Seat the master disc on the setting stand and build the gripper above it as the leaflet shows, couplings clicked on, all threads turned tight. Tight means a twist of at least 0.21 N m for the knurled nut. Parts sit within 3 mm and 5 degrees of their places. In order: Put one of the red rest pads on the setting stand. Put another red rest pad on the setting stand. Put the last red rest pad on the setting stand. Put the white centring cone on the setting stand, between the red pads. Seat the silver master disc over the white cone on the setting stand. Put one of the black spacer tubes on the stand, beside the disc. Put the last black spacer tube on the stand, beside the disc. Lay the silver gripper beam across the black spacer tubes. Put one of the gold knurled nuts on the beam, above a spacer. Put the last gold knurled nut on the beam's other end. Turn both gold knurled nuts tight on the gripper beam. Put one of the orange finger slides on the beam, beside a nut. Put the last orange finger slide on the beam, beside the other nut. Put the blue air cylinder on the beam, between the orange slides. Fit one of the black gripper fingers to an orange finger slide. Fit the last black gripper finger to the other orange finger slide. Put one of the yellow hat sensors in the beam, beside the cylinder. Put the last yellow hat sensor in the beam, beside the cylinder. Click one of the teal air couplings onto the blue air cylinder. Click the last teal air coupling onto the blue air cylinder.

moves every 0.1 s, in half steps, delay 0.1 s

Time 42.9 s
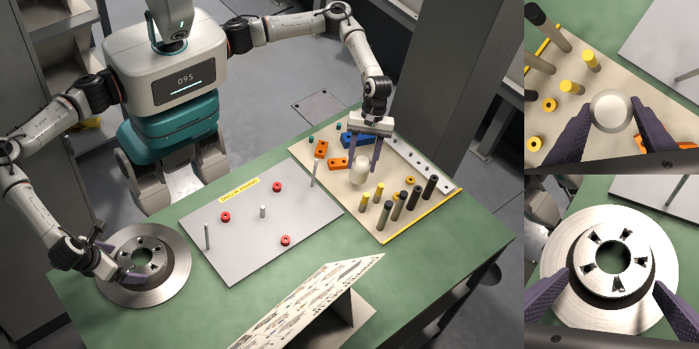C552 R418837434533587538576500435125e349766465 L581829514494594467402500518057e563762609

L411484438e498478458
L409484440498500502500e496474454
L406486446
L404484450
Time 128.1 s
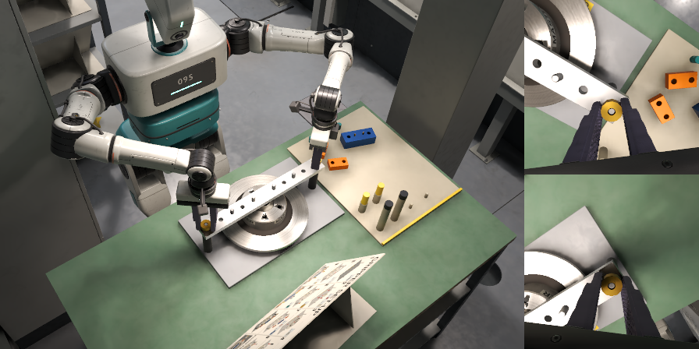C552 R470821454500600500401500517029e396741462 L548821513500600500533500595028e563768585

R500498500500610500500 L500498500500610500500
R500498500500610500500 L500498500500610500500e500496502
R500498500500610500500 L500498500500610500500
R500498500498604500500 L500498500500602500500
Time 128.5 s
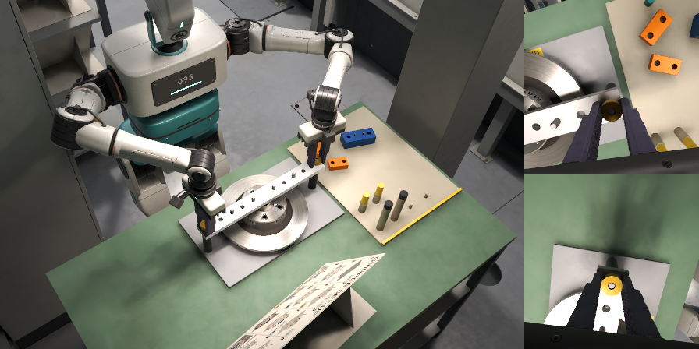C552 R470821454500600500446500584029e398736465 L548821513500600500592500540028e563769585

R500498500498564500500 L500498500500564500500
R500498500500522500500
hold
hold
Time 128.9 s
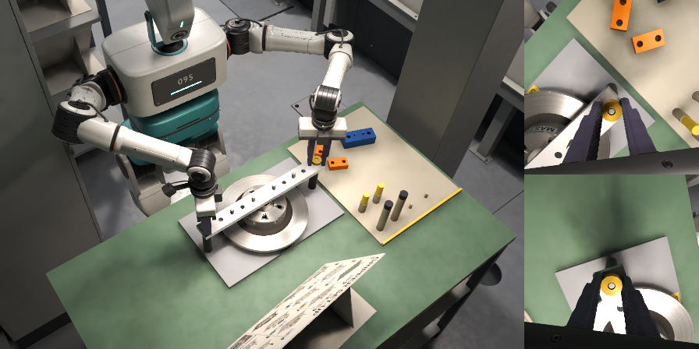C552 R470821454500600500483500599029e399734467 L548821513500600500600500502028e563769585

hold
hold
R500496500 L500496500
hold
hold
R498496500500500500513 L500496500500500500514
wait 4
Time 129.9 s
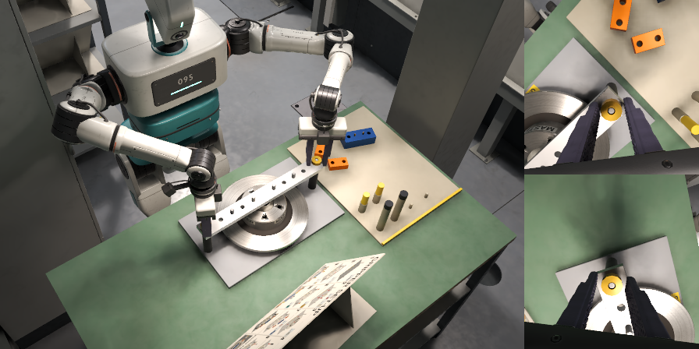C552 R470821454500600500483500599042e399733467 L548821513501600500600499502042e563769585

R500502500500500500500
R500502500500478500500 L500502502500478502500
R500500502500436500500 L500500502500436502500
R500500502500406500500 L500500500500408500500
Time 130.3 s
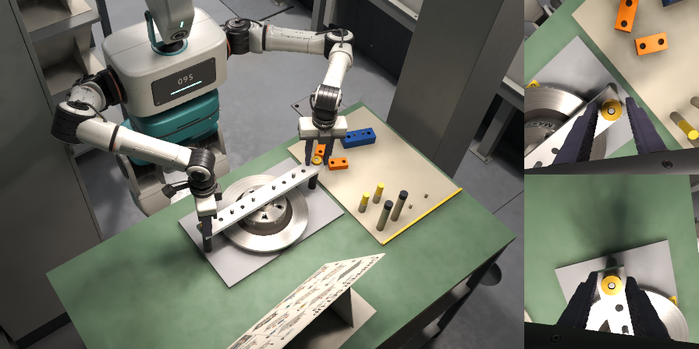C552 R470821454500600500470500595042e398734466 L548821513500600500599500515042e563769585

R500500500500398500500 L500500500500400500500
R500500500500398500500e496516490 L500500500500398500500
R500500500500398500500 L500500500500398500500
R500500500500398500500 L500500500500398500500e500492502
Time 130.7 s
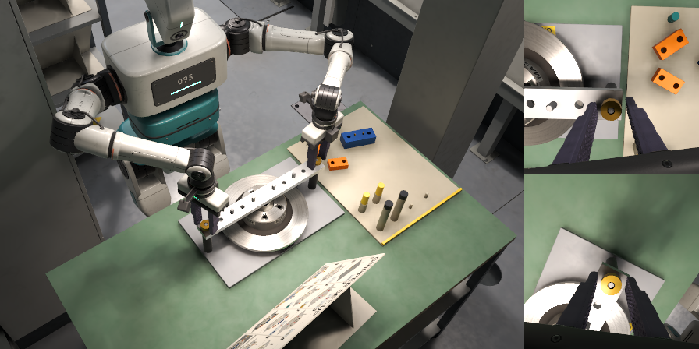C552 R470821454500600500412500548042e397738464 L548821513500600500561500579042e563769585

R500502500500398502500 L500500500500398500500
R500500500500398500500 L500500500500398502500
R500500500500398500500 L500502500500398502500
R500500500500398500500 L500500500500398500500
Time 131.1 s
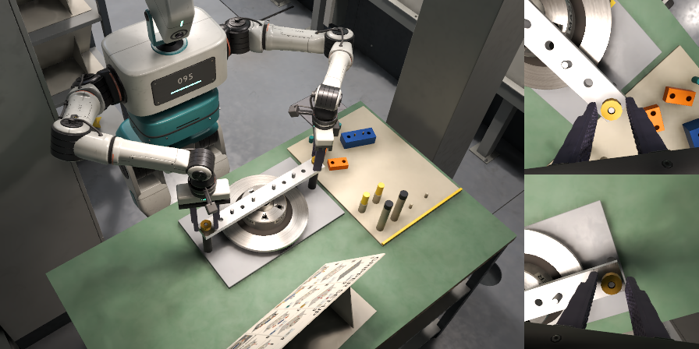C552 R470821454500600500404500473042e396742461 L548821513500600500488500599042e563768585

R500500500500398500500 L498500500500398500500e498488500
R500500500500398500500e498514496 L500500500500398500500
R500500500500398500500 L500498500500398500500
R500500500500398500500 L500498500500398500500
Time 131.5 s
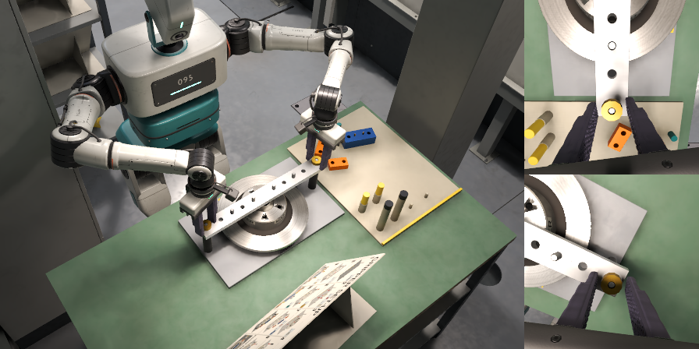C552 R470820454500600500450500413042e395746460 L548821513500600500422500563042e563766585

R500502500500398500500 L500500500500398500500
R500500500500398500500 L500500500500398500500
R500500502500398502500e502508498 L500500500500398500500
R500500500500398502500 L500500500500398500500
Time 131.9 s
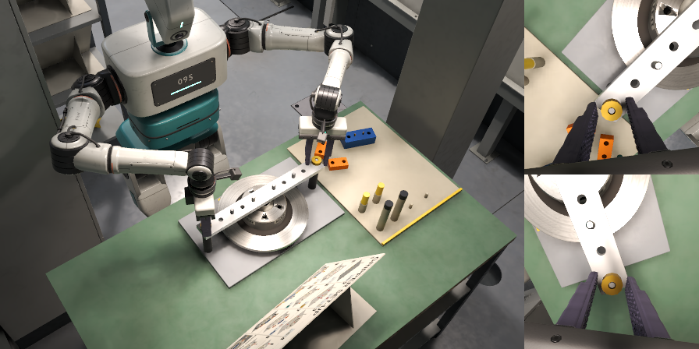C552 R470821454500600500525500403042e395750458 L548821513500600500400500491042e563766585

R500500500500398500500 L500500500500398500500
R500500500500398500500 L500500500500398500500
R500500500500398500500 L500500500500398500500
R500500500500398500500e500508498 L500500500500398500500e502492504
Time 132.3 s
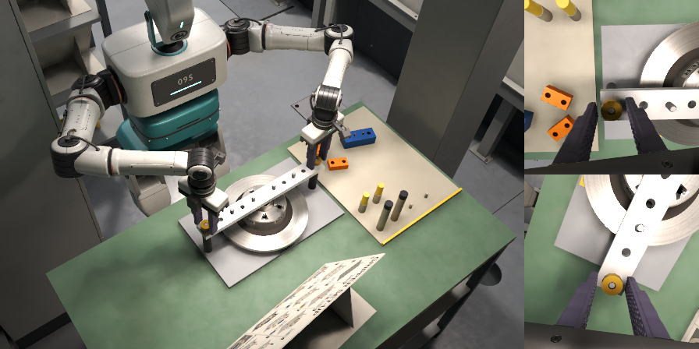C552 R470821454500600500586500449042e395753457 L548821513500600500435500424042e563765586

R500500498500398502500 L500500500500398500500
R500500500500398502500 L500500500500398500500
R500500500500398500500 L500500500500398500500
R500500500500398500500 L500500500500398500500
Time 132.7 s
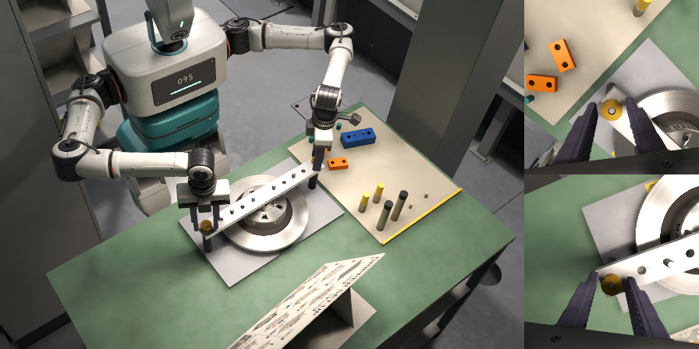C552 R470821454500600500597500523042e395755457 L548821513500600500507500400042e563764586

R500500500500398500500e502504500 L500500500500398500500e500490500
R500500500500422500500 L500500500502422500500
R500500500500462500500 L500500500502464500500
L500500500500490500500
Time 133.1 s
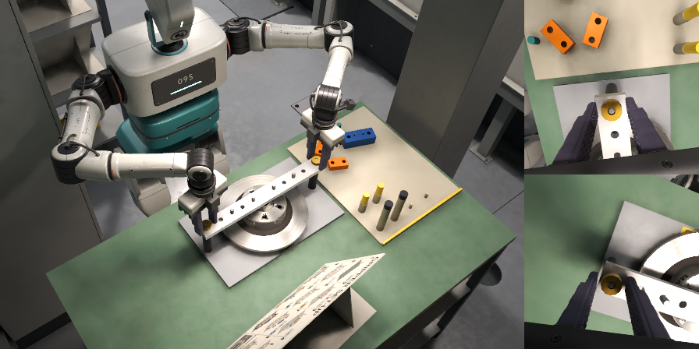C552 R470821454500600500564500577042e394757456 L548821513500600500565500424042e562763586

hold
R500498500500500500460 L500500502500502500460
R500498500500500500460 L500500500500502500460
R500500500500502500460 L500500500500500500460
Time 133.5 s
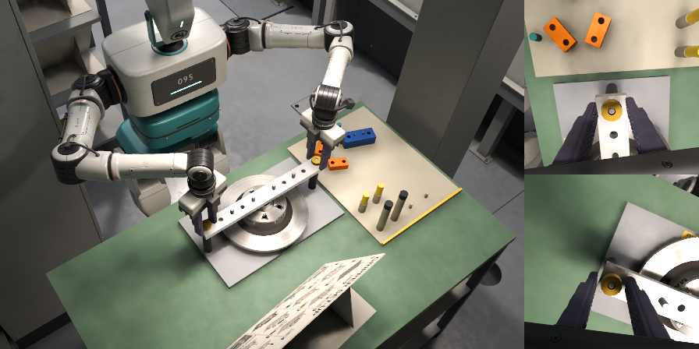C552 R470821454500600500563500578042e395757456 L548821513500600500566500425042e562763586

hold
R500500500500500500464
L500500500500500500471
hold
hold
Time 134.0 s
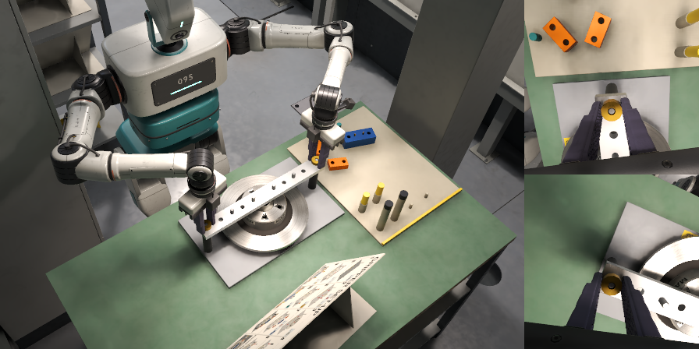C552 R470821454500600500563500577029e395757456 L548821513500600500566500425028e562763586

R500500500500524500500 L500500500500526500500
R500500500500568500500 L500500500500570500500
R500500500500600500500 L500500500500600500500
R500500500500610500500 L500500500500608500500
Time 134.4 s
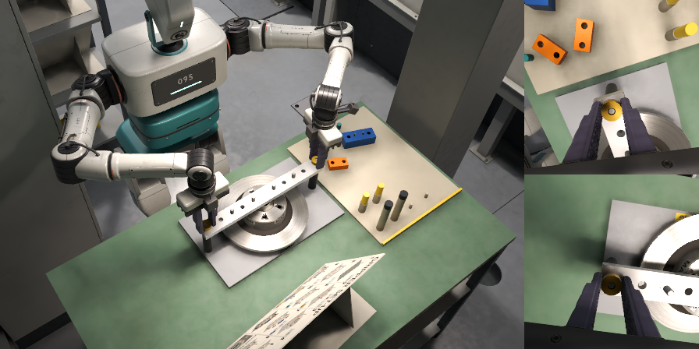C552 R470821454500600500585500552029e395756456 L548821513500600500537500407028e562763586

R500500500500610500500e500484504 L500500500500610500500
R500500500500610500500 L500500500500610500500
R500500500500610500500 L500500500500610500500e500498502
R500500500500610500500 L500500500500610500500
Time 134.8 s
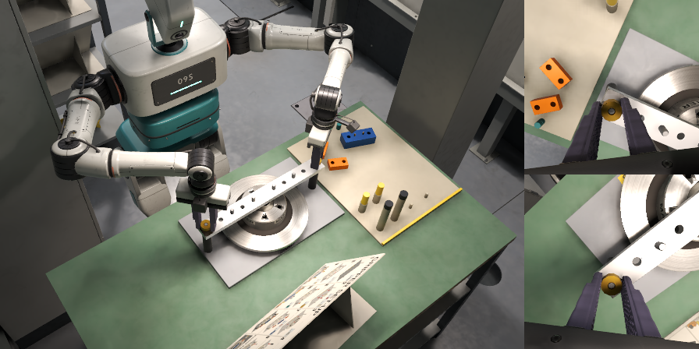C552 R470821454500600500592500462029e395753457 L548821513500600500447500415028e563765586

R498500500500610500500 L500500502500610500500
R498500500500610500500e498482506 L500498502500610500500
R498500500500610500500 L500498502500610500500
R498500500500610500500 L500498502500610500500
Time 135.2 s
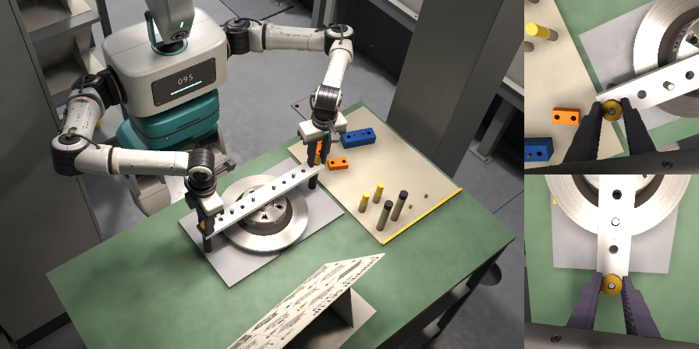C552 R470821454500600500544500410029e395751458 L548821513500600500404500472028e563765586

R498500500500610500500 L500498502500610500500
R498500500500610500500e500480508 L500498502500610500500e502500500
R498500500500610500500 L500498502500610500500
R498498500500610500500 L502498502500610500500
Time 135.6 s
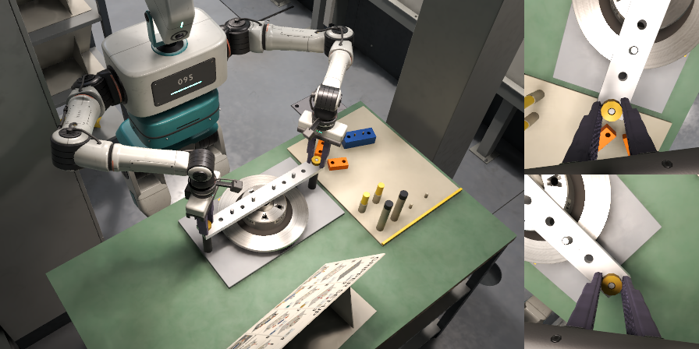C552 R470821454500600500463500407029e395748459 L548821513500600500415500552028e563767585

R498498502500610500500 L502498502500610500500
R498498502498610500500 L502498502500610500500
R498498502500610500500e502476510 L502498502500610500500e500498500
R498498502500610500500 L502498502500610500500
